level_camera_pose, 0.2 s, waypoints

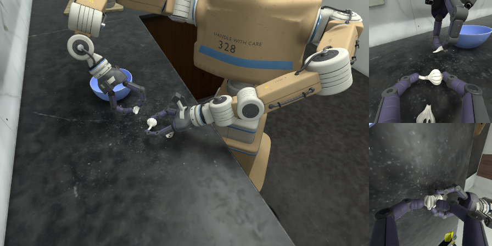R -160 502 530, 54 82 -19, 84 -54 8, 21, tips 0 -20 130, 0 17 130. L -114 531 489, -90 40 16, 19 5 98, 45, tips 0 31 146, 0 -31 146. Camera 1401, -1 73 68, 100 2 0
R460626383554582481584446508021t500500500i500500500 L471633372410540516519505598045t500500500i500500500

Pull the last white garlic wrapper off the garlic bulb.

R458628386537591480593463508006t500502499i500497499 L471635372410541517519502598030t500492498i500511498
